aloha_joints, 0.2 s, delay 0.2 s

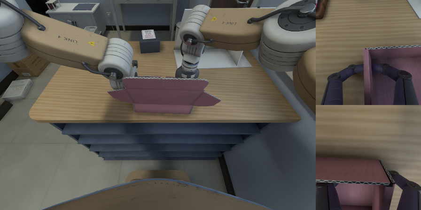R joints 103 -4 -122 52 -69 28 -118, 492 -116 860, 0 2 -100, -5 -100 -2, 46, tips 0 -31 129, 0 31 130. L joints 107 3 -120 97 -59 -26 -90, 510 86 874, 60 -4 -80, -6 -100 0, 8, tips 0 13 128, 0 -12 129. Torso joints 452. Base. Head 0 54. Camera 97 0 1311, 58 0 -82, 0 -100 0
[1.859, 0.047, -2.093, 1.689, -1.035, -0.459, -1.571, 0.07, 0.000, 0.013, 0.128, 0.000, -0.012, 0.129, 1.793, -0.077, -2.121, 0.908, -1.199, 0.497, -2.065, 0.37, 0.000, -0.031, 0.129, 0.000, 0.031, 0.130, 0.452, 0.000, 0.000, 0.000, -0.001, 0.951]

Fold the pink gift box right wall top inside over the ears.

[1.809, 0.028, -2.133, 1.689, -1.010, -0.564, -1.553, 0.00, 0.000, 0.009, 0.127, 0.000, -0.004, 0.126, 1.784, -0.092, -2.135, 0.890, -1.200, 0.501, -2.065, 0.34, 0.000, -0.033, 0.131, 0.000, 0.026, 0.129, 0.452, 0.000, 0.000, 0.000, -0.001, 0.951]
